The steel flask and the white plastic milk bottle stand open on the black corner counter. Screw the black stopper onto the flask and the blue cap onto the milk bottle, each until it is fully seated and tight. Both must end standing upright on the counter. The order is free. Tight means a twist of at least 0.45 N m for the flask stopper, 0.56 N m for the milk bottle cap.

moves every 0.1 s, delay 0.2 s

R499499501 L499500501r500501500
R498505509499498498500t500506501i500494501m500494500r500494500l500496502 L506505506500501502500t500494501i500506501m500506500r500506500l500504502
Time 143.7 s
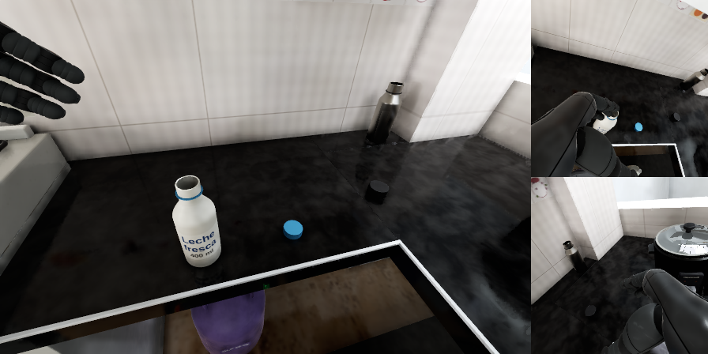C538 R583525302460568562586505551096t515488623i521606624m504606625r487607622l472604602e634538226 L466507284581557513538467413096t515512623i521394624m504394625r487393622l472396602e378523242

R496515523496494494500t500511501i500489501m500488500r500488500l500491504 L517514514500502506500t500489501i500511501m500512500r500512500l500509504
R495525538494490491500t500507502i500496501m500496500r500493500l500495503 L528522523500503510500t500489501i500512501m500512500r500512500
R495531547492487489500t500516502i500492501m500495500r500495500l500496502 L535527528500503512500t500494500i500505500m500505500r500505500
R495533549492486488500t500503500i500497500m500497500 L538529530500503512500t500495500i500504500m500505500r500505500l501504502
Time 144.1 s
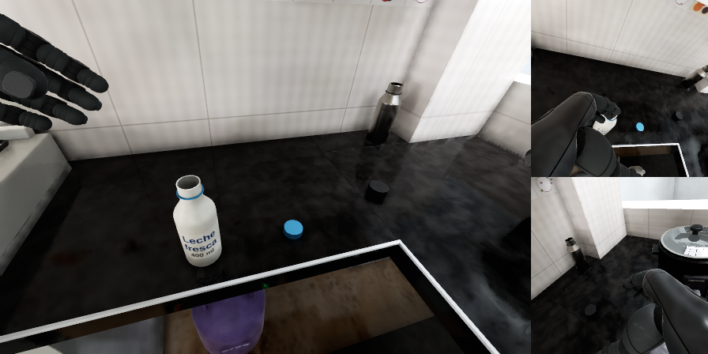C538 R582530309460573556583502556086t515497625i521597626m504598625r487597622l472598606e635538232 L472512288577562512538470413082t515502624i521405626m504405625r487404622l472404606e382522248

R494533548492487488500t500506500i500496500m500497500 L538529528500503512500t500495500i500502500m500502500
R493533547493487488500t501516500i500492501m500494500 L537530528500503513500t500485501i500507501m500505500
R493533546493487487500t500498500i500501500m500499500 L536530527500503513500t500497500i500501500m500501500
R494531543493486487500t500505500i500496500m500496500 L535531527500503513500t500503500m500501500l500501501
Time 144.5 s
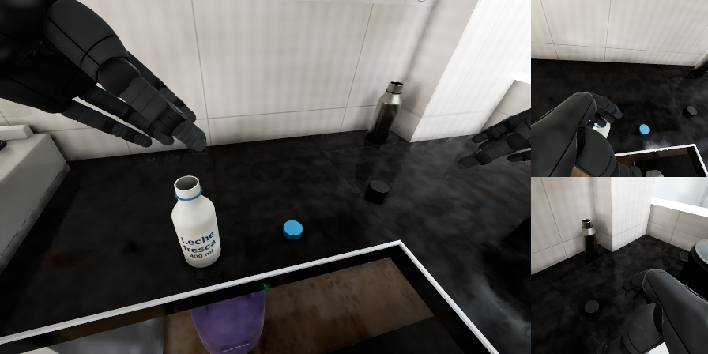C538 R580544327464585539570497571070t515507626i521591626m504594625r488595622l472596607e635540247 L487524299566575508538476411069t515494625i521410626m504409625r488409622l473407608e395518261

R494530541492486487500t500488498i500505499m500502500 L534532527500504514500e539493525
R495530539492487488500 L533535526500504515500l500501500
R494530538492487488500 L531537526501504515500l500499500
R495528534492487487500 L529539524501504515500
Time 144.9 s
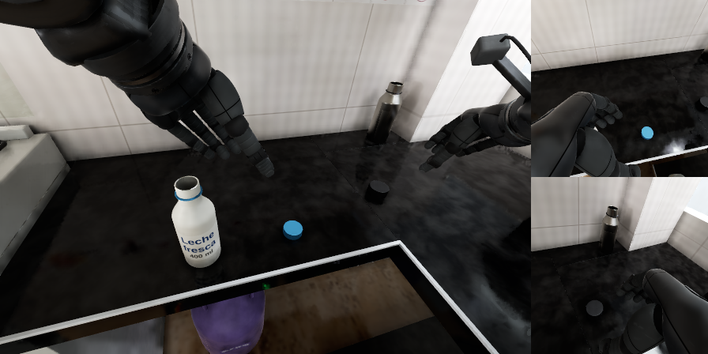C538 R579557343473593523555495584075t515503625i521593626m504593625r488595622l472596607e631555270 L500538310550586504538483409071t515496625i521410626m504410625r488409622l473410609e410515272

R494527531492487487500t500499500 L526540522501505516500
R495526529493487487500 L523542521500505517500
R496527529493487487500 L521545520500505518500
R497523525494489489500 L519546519500505517500e542509513
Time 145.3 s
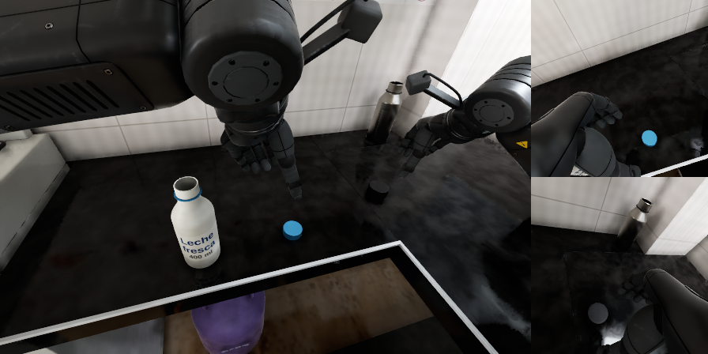C538 R577569356487599509538497593080t515500624i521594626m504594625r488595622l472596607e622566284 L510555319530595501534491407071t515496625i521410626m504410625r488409622l473409608e427517280

R497519520495491491500 L518546518501505517500e543510511
R498511512497494494500 L515540516501505515500e537512509
R499504505 L512532512501504512500e532512507
L507520507501502508500e521509504
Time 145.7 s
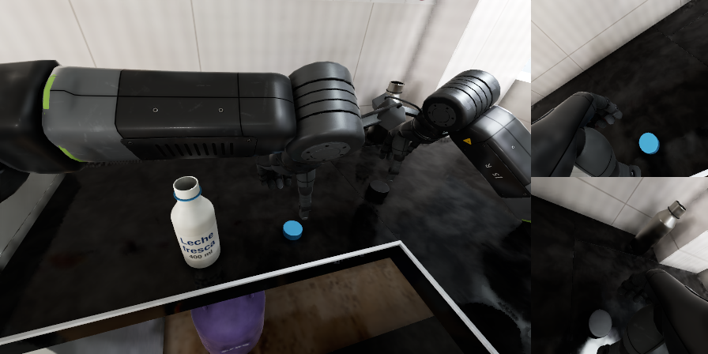C538 R577577364499600500525500597080t515500624i521594626m504594625r488595622l472596607e617569290 L516573327507600500529498404071t515496625i521410626m504410625r488409622l473409608e442521284

L503509502e511503501
hold
L499498499500500500500
hold
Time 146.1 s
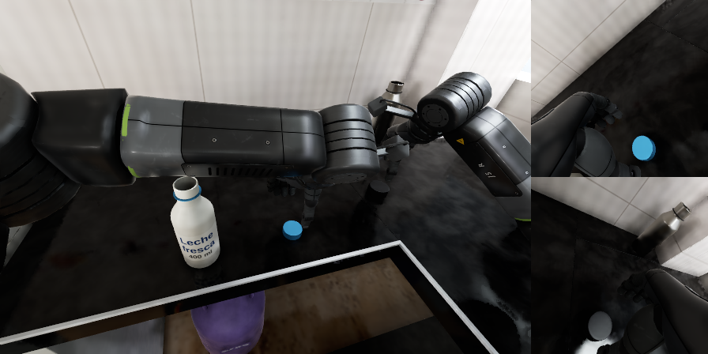C538 R577577364500600500525500597080t515500624i521594626m504594625r488595622l472596607e617569291 L518578329500600500527500404071t515496625i521410626m504410625r488409622l473409608e447523285

R499499499
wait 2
R499497498 L498498498
R498497497
hold
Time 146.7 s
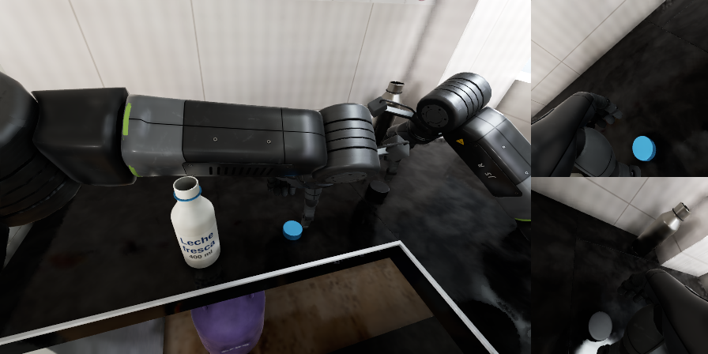C538 R577577364500600500525500597080t515500624i521594626m504594625r488595622l472596607e617569291 L518578329500600500527500404071t515496625i521410626m504410625r488409622l473409608e447523285

hold
hold
hold
Re505491496
R499498499e509483493
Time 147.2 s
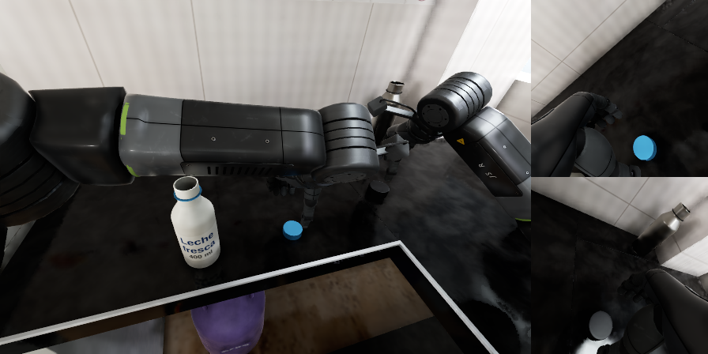C538 R576577364500600500525500597080t515500624i521594626m504594625r488595622l472596607e617569291 L518578329500600500527500404071t515496625i521410626m504410625r488409622l473409608e447523285

Re510477492
R500498499500500500500e509480492
Re507481493
Re506483494
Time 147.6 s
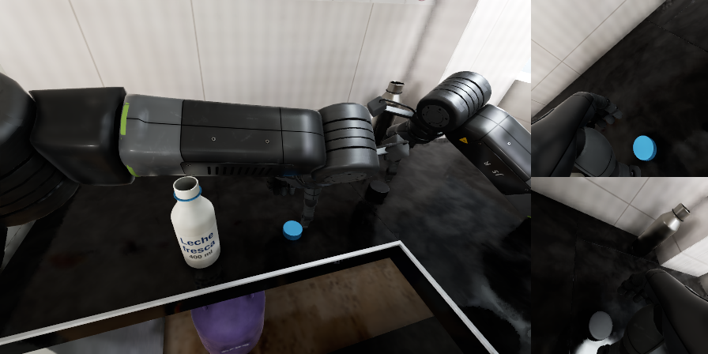C538 R576577364500600500525500597080t515500624i521594626m504594625r488595622l472596607e620562288 L518578329500600500527500404071t515496625i521410626m504410625r488409622l473409608e447523285

Re505483494
Re504486495 L499499498
Re504485494
Re504487494
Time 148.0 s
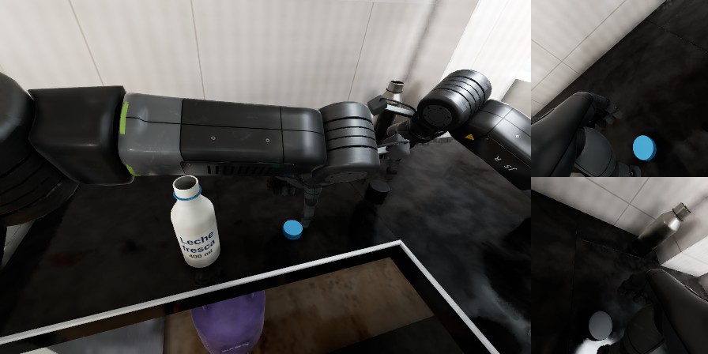C538 R577577364500600500525500597080t515500624i521594626m504594625r488595622l472596607e622555286 L518578329500600500527500404071t515496625i521410626m504410625r488409622l473409608e447523285

Re504486494
Re502488497
Re502488497
Re502488497
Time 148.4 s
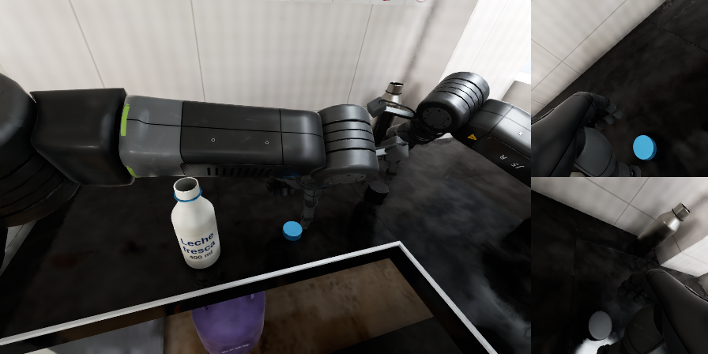C538 R576577364500600500525500597080t515500624i521594626m504594625r488595622l472596607e623550285 L518578329500600500527500404071t515496625i521410626m504410625r488409622l473409608e447523285

Re501488496 Le502500500
R499499498
hold
hold
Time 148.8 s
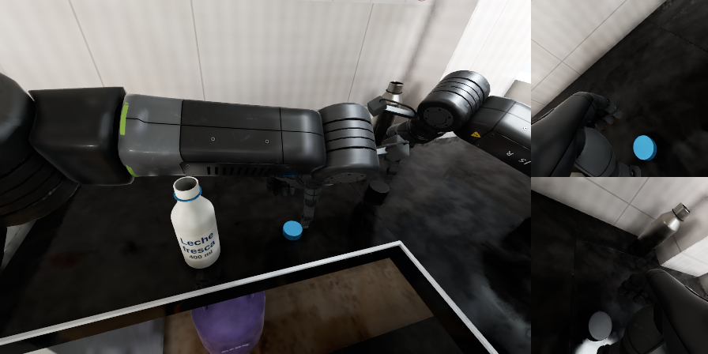C538 R576577364500600500525500597080t515500624i521594626m504594625r488595622l472596607e623546283 L518578329500600500527500404071t515496625i521410626m504410625r488409622l473409608e447523285

hold
hold
R501508498t500503500i500499500m500497500r500498500l500495502 L500508498t500499500i500502500m500503500r500503500l500503501e500511504
R502519498t500505500i500497500m500495500r500495500e503504496 L500519498t500497500i500504500m500505500r500505500l500504501e500522507
R502528499t500505500m500495500e504505494 L500528498i500504500m500505500r500505500e500529510
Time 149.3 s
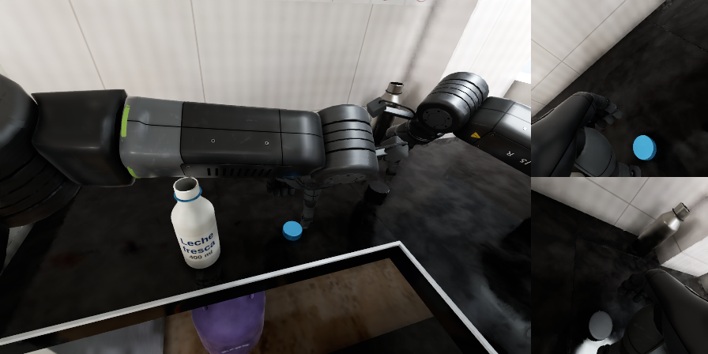C538 R576578364500600500525500597079t515500624i521594626m504594625r488595622l472596607e623547283 L518579329500600500527500404071t515496625i521410626m504410625r488409622l473409608e447524286

R501528500i500497500r500496500e503505495 L500529499t500497500i500504500e499531509
R501525499t499500500i500501500m500499500 L500525499t500497500l499498499e501526507
R500520498t500506500i500499500m500498500r500495500l501496501 L500520498t500498500i500501500m500501500r500503500l499500499
R499515498t500502500r500498500 L499515498t500488500i500506500m500504500r500504500l499501499
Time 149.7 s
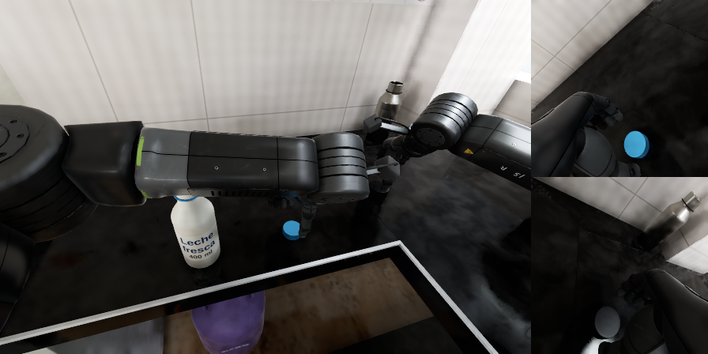C538 R577588364500600500525500597070t515505624i521591626m504589625r488590622l472591608e624548281 L518589329500600500527500404063t515493625i521415626m504415625r488415622l474416611e446535289

R499510498t500504500i500497500m500496500r500497500 L499511498t500497500i500504500m500504500r500504500l499497498e501515503
R499506499i500497500r500498500l500499500 L499507499t500497500i500503500l499495498e500512502
Ri500497500 Lt500491498i500506499m500504499l499497498
Ri500497500 Lt500500499i500501500m500501500l499499498
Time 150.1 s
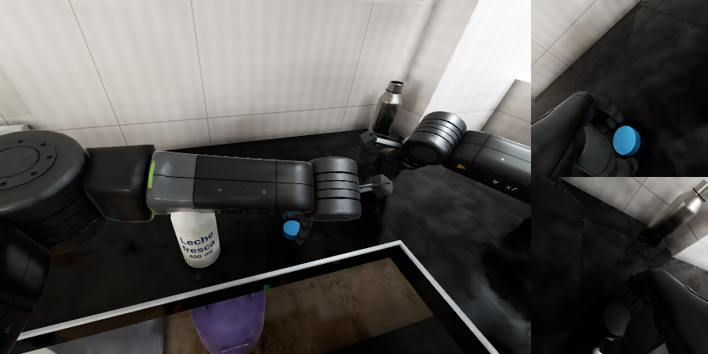C538 R577594364500600500525500597064t515508624i521589626m504586625r488586622l473587609e625549281 L518595328500600500527500404052t515487625i521419626m504419625r488419622l474419611e446540290

R500499498t500503500i500497500m500497500r500497500l500497500 Lt499500500i500502500m500502500r500503500l499493498
Rt500504500i500497500m500495500r500495500l500495500 Lt500497500i500504500m500504500r500505500l499496498
Rt500504500i500496500m500495500r500495500 Lt500496500m500505500r500505500l500501499
Rt500504500i500496500m500495500r500495500l500496500 Lt500496500i500505500m500505500r500505500
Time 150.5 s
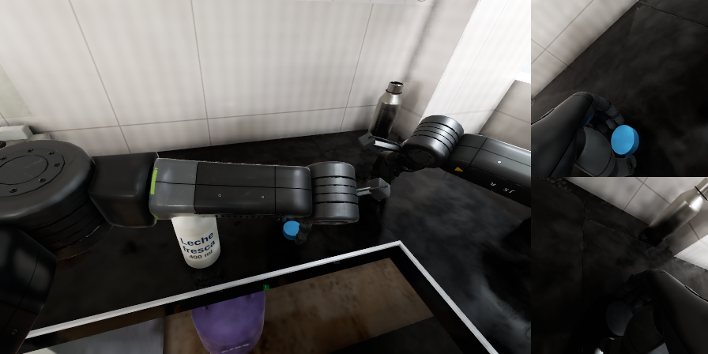C538 R577595364500600500525500597059t515510624i521585626m504583625r488583622l473585609e625550281 L518596329500600500527500404048t515485624i521422625m504421625r488421622l473415610e446540290

Rt500504500i500496500m500495500r500495500l500496500 Lt500497500i500504500m500505500r500505500l500504500
Rt500504500i500496500m500495500r500495500l500496500 Li500504500m500505500r500505500l500504500
Rt500504500i500495500m500495500r500495500l500496500 Lt500502500i500499500m500505500r500505500l500505500
Rt500499500i500495500m500499500r500495500l500496500 Lt500495500i500502500m500501500r500505500l500506500
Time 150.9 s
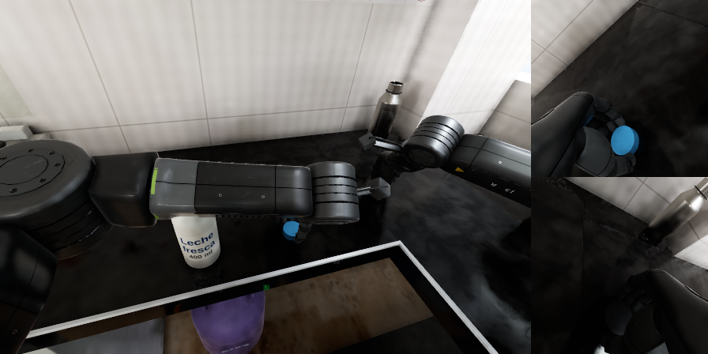C538 R577595364500600500525500597049t515515624i521581626m504577625r488577622l473579609e625550281 L518596329500600500527500404038t515480624i521427625m504428625r488427622l473419609e446540290

Ri500494500r500495500l500496500 Lt501482497i500508498m500502499l500510500
Ri500494500r500495500l500496500 Lt502471493i500514497m500505498
Ri500493500r500495500l500496500 Lt502479494i500512497
Rt501513499i500495499m500496499r500499500 Lt502479494i499515497m500509498r500502500l500503500
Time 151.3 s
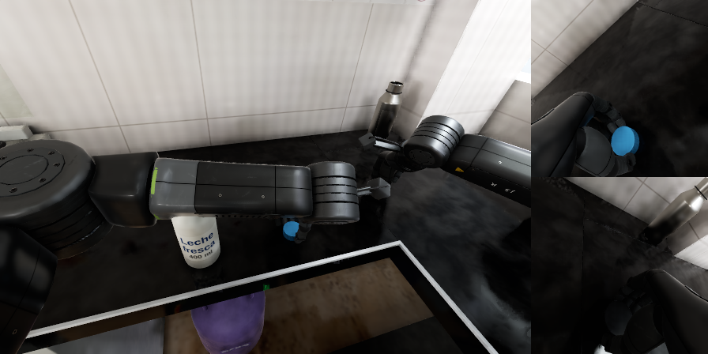C538 R577595364500600500525500597046t515514625i521574626m504576626r488571622l473574609e625550281 L518596329500600500527500404035t515478624i521428625m504428625r488433622l473428609e446540290

Rt502526495i500490497m500493498 Lt502479494m500510497
Rt503535491i500485496m500491498 Lt502478494
Rt502531491i499483495 Li499515496
Rt502531491i499480495m500488497r500498500l500498500 Lt503476493
